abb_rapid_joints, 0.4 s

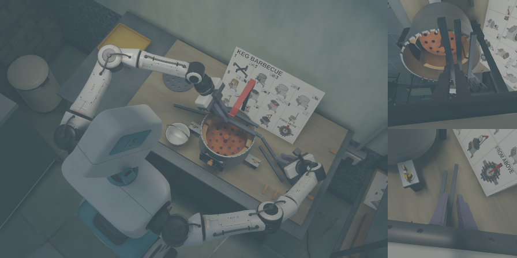R joints 86 44 -117 42 -32 64 -91, 615 -349 74, 20 54 -82, 94 -34 0, 22. L joints 108 17 -102 81 121 -54 -23, 524 -86 275, 10 -56 -82, 98 17 0, 12. Torso joints 388. Base. Camera -79 -371 1683, 31 23 -92, 65 -76 3
T_ROB_R: MoveAbsJ [86.3,44.0,-116.5,42.3,-31.6,64.2,-90.7], vmax, fine, tool0;
T_ROB_R: g_MoveTo 21.6;
T_ROB_L: MoveAbsJ [107.7,17.3,-102.0,81.1,120.7,-53.6,-23.1], vmax, fine, tool0;
T_ROB_L: g_MoveTo 11.6;
Set_torso [388.0];
Set_base [0.0,0.0,0.0];

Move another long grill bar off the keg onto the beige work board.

T_ROB_R: MoveAbsJ [96.1,38.8,-119.7,41.2,-31.0,74.0,-89.5], vmax, fine, tool0;
T_ROB_L: MoveAbsJ [108.3,29.0,-102.4,82.7,121.6,-57.2,-27.7], vmax, fine, tool0;
T_ROB_L: g_MoveTo 0.0;
Set_base [0.0,0.1,0.0];
